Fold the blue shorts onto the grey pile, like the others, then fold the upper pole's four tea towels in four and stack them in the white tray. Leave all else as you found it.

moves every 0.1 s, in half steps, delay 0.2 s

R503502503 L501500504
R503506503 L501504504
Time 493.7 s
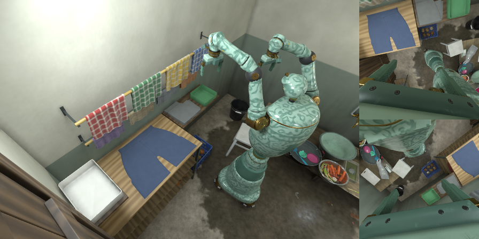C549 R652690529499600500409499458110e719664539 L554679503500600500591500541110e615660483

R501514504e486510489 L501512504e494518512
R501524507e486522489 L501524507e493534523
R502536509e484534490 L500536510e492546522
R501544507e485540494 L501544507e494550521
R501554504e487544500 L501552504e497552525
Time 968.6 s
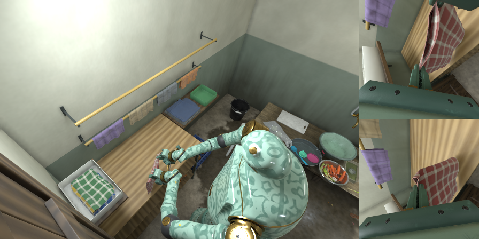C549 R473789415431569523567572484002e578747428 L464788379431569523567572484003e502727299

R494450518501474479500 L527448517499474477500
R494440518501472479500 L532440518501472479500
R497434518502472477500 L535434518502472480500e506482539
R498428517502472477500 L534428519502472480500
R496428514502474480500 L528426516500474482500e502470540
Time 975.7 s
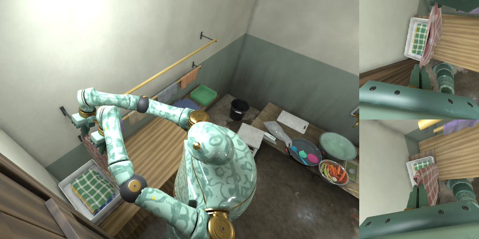C549 R393689386468592478560537571002e457681432 L420688361468592479560537571003e469659311

hold
hold
R490500488 L488500489
R475500476 L473502476e497496487
R465504464 L461506465
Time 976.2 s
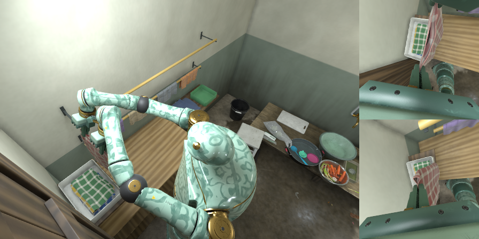C549 R393689386468592478560537571002e457681431 L420688361468592479560537571003e468659311

R463508461 L457508463
R468512470 L466512471
R479516481500500503500 L479518484
R492528494 L491528495498500501500
R498540501498500504500 L498540501
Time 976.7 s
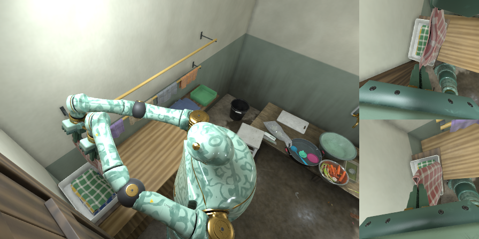C549 R384692377469593478560537571002e454680419 L410691352468592479560537571003e467661307

R498550501 L500552503498500501500
R497554500497500503500 L499556498497500503500
R494552492495500504500 L495550491494500505500
R490544485492500506500 L490544485494500508500
R483538475489500509500 L484540477492500509500
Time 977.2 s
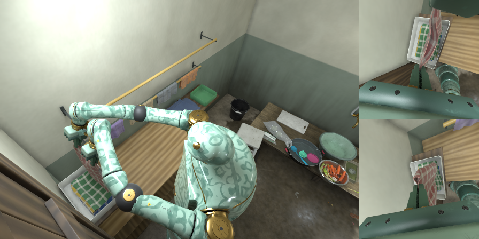C549 R382704377466591477559540570002e455691422 L409704352467591476559540570003e464669305

R478538469488500510500 L477538472489500509500
R476538468489500512500 L475538469489502509500
R475536469490500510500 L475536469490502510500
R475534469490500510500 L476536471490502510500e495534481
R475534469489502512500 L476534471489502512500e494534487
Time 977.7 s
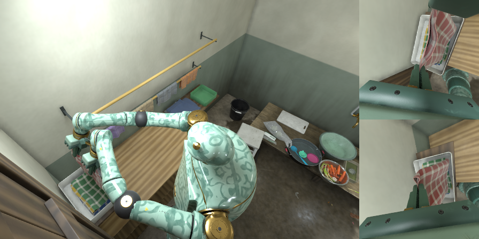C549 R377716370459586469556551566002e456700419 L403715345460586469556550566003e462676301

R476534471490502513500 L476534471490500513500
R476532471490502513500 L476534471490500513500
R475532469489502512500 L476534471490502510500
R475534469489502512500 L476532471490502510500
R478534469492502512500 L475534469492502512500
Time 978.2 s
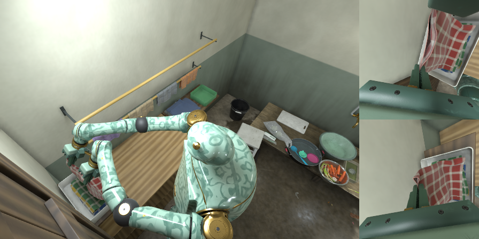C549 R370725362451578462551562560002e457706414 L396724337451578461551562560003e461684297

R479534471492502512500 L476534471493502511500
R476532471490502510500 L477534472492502509500
R474534472492502509500 L476532473492502509500
R477534472492502509500 L476534473492502509500
R479534474492504509500 L477534472493504511500
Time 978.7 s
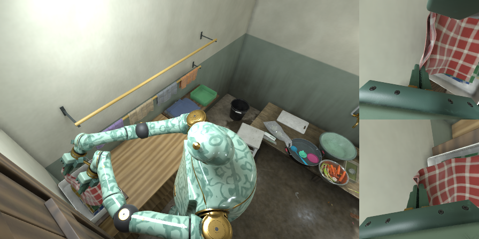C549 R363735354443570456545571554002e458710408 L389734329443570456546571554003e461690295

R482526478494504508500 L482526478495502509500
R487516484495502507500 L489518486497502505500
R494506492 L496506495
L500502500498500501500
hold
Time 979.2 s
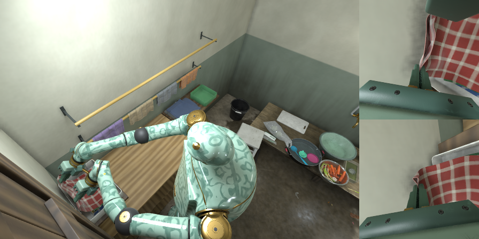C549 R358742349438564454542576549002e458711402 L384741324438564454542576550003e462694293

hold
L502498499
R503500503 L504500502502500499500
R509502511503500497500 L510502510505500496500
R518508519506500492500 L517506517506500492500
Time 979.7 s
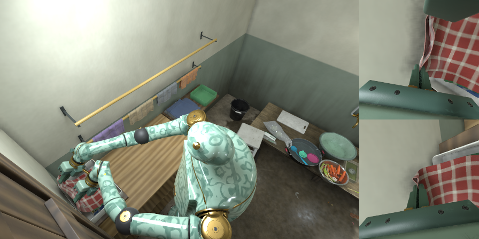C549 R357742349438563454542577549002e458711402 L384741324438563454542576549003e462694294

R526512528510500490500 L525510524508500491500
R529516533513500487500 L530514530511500488500
R529520533513500484500 L528518531513500484500
R528522531515500483500 L527522530515500483500
R527526530515498483500 L526526528515500483500
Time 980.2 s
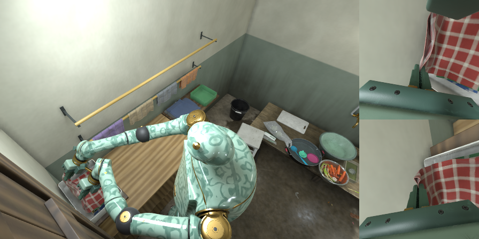C549 R363745355443572459548569555002e459714408 L389744330444572459548569555003e462695295

R524530529515500483500 L524528529513500484500
R523532528513500484500 L521530526513500484500
R521532526513500484500 L520532525513502484500
R520534525513502484500 L518534522514502486500
R519536520511502486500 L517538517513502487500
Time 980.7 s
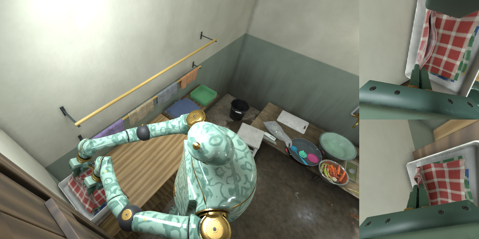C549 R369753363455584469557554562002e459714410 L395752337456584469557553563003e463698298

R517540517511502488500 L515538516511502488500
R514540517510502490500 L514540514510502490500
R513540516506502492500 L511538514506502492500
R512536511505502496500 L510536510505502496500
R508528506503500497500 L508526506
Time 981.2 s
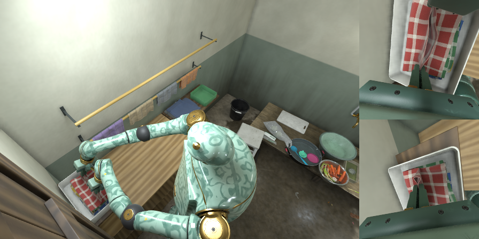C549 R373763368465591478563540566002e460715408 L398763342465591478564540566003e465703300

R504518505503500497500 L505518503502500499500
L501508502502500499500
hold
hold
hold
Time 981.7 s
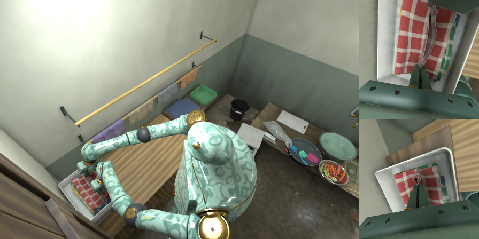C549 R375769370467592480565537567002e460716407 L399768343467592480565538566003e466705301

R508498506500500500515 L507498505500500500515
R514496511500500500521 L513496510500500500521
R515492516502500499500 L523492509503500497500e493492485
R517486517505500496500 L529484504505500496500
R513476513506500495500 L525476503506500492500
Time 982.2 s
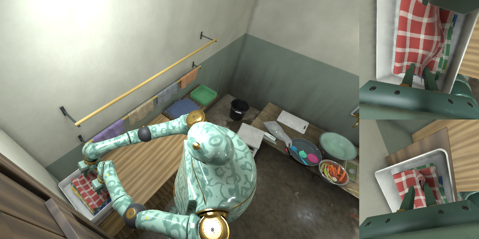C549 R377768372467592481565537567023e461718411 L402767345467592481565537567024e465705300

R509468508508498494505 L517470505508498491505
R506464508509498492500 L511464507508496491500
R506462508508498491505 L509462508506496492505
R507460505506498492500 L508460506506498492500
R507462499506498495504 L508460504506498495504
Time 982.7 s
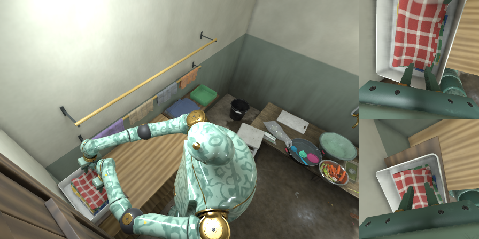C549 R379760375473595487566528570033e460714412 L406759346473596487566528570034e463701295

R507460496506498495500 L508460501505498496500
R507460496506498495505 L509462498503498495505
R507460499505498496500 L509462498503498495500
R507464499502498496505 L510462500503498497505
R508462501500498497500 L510462500502498499500
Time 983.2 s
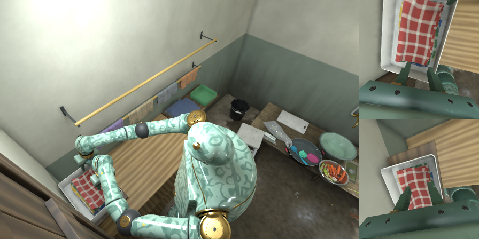C549 R381750374477597492566522572042e457709411 L408749347478597491566521572043e462696293

R512462498500496500505 L512462498502498499505
R510464500 L514464499499498498500
R510464500500498500505 L516464497499498498505
R512464498 L519464498500498500500
R512466498502498499500 L519464498
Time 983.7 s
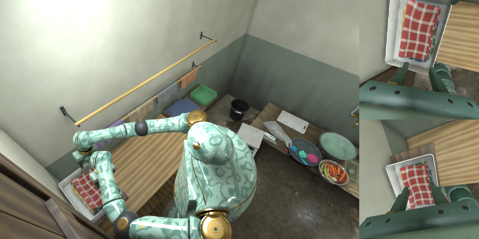C549 R383740374478597491564521574057e457706412 L412739347479597492565520574058e461691290

R510472500 L514472499500498500500
R508480501500498500500 L510482500
L507492499499498498500
R501496502499500498503 L503496500499500498503
hold
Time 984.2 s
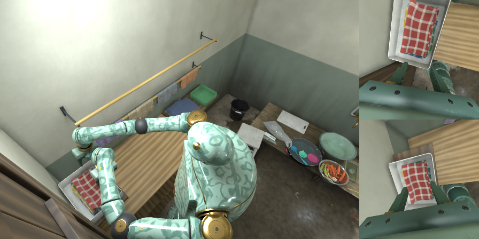C549 R385734374478597491563521575057e456704414 L415733346479597491563521575058e460687288

hold
R502500499
hold
hold
R513492510498502501504 L511492504498502501504
R525484521497506503512 L521484506494506502512
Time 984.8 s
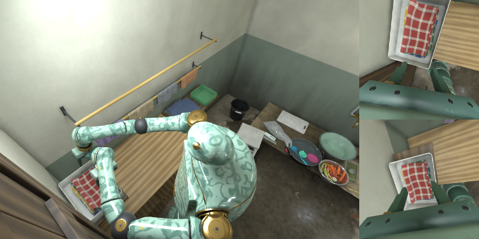C549 R385734374479597491563521574060e456704413 L415732346479597491564521574061e460687288

R539476532493512504500 L532476510493510504500
R550472542490514503508 L540472517490514503508
R554470547488514502500 L542468517490516503500
R552470545490514500508 L542468517490516503508
R549468545490514500500 L540470514490514503500
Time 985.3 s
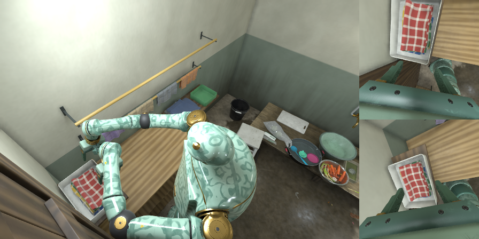C549 R395728383474596487570528566080e461707429 L423726350475596487570528566081e460681289

R551470544490516500508 L540470514490514503508
R552470545488516502500 L541468516490514503500
R551470544490514503503 L541470516490514503503
R542476536493510501500 L533476512491512502500
R529482523494508499500 L522482508494508499500
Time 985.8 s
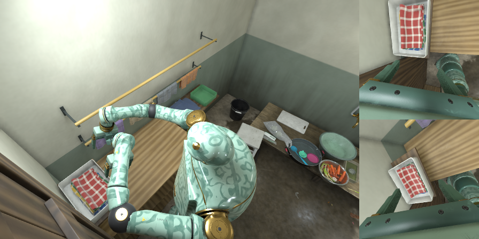C549 R408719395468593482577536553099e470705448 L434718354469593482577536553100e461671293

R513490510
L502498499500500500500
hold
hold
hold
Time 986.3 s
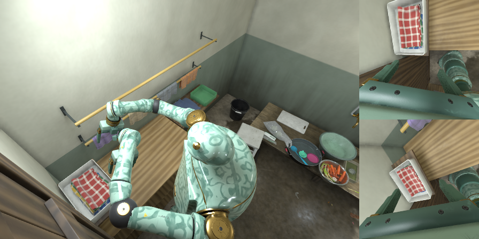C549 R412717398468593481579538549099e473704452 L436716355468593480579538549100e462668294

hold
hold
hold
hold
hold
hold
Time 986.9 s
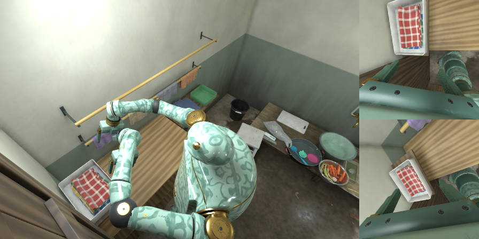C549 R412717398468593481579538549099e473704452 L436716355468593480579538549100e462668294

hold
hold
hold
hold
hold
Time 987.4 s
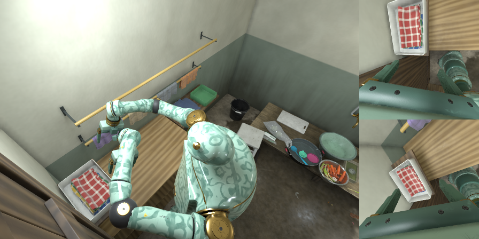C549 R412717398468593481579538549099e473704452 L436716355468593480579538549100e462668294

hold
hold
hold
hold
hold
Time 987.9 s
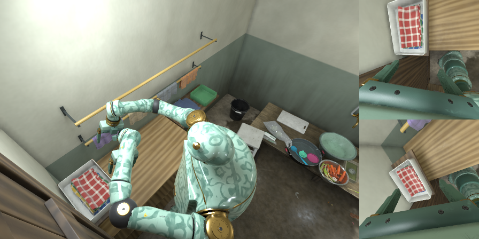C549 R412717398468593481579538549099e473704452 L436716355468593480579538549100e462668294

done
